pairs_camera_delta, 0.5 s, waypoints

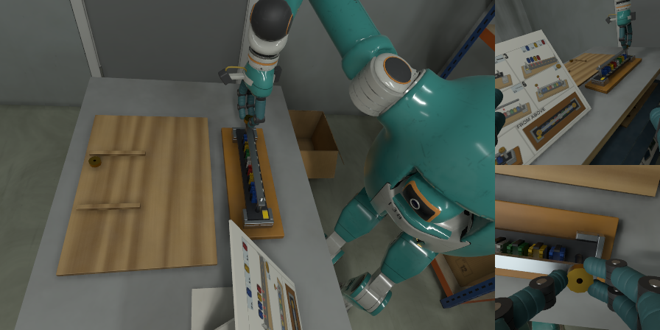R 5 -111 718, -16 61 77, -31 -78 55, 14, tips 0 -17 145, 12 14 147, -12 16 147. L 327 245 347, -81 -40 42, 56 -36 75, 126, tips 0 75 145, 12 -74 147, -12 -74 147. Base. Camera 1439, 15 -61 -78

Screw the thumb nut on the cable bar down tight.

R: position x=-1 y=+0 z=+0 rotation rx=-10.5 ry=+42.2 rz=+52.9 grip=-14 thumb thumb_x=+0 thumb_y=+11 thumb_z=-4 index index_x=+0 index_y=-9 index_z=-3 middle middle_x=+0 middle_y=-10 middle_z=-3 | L: position x=+0 y=+0 z=+0 | base forward=+0 left=+0 turn_left=+0.0
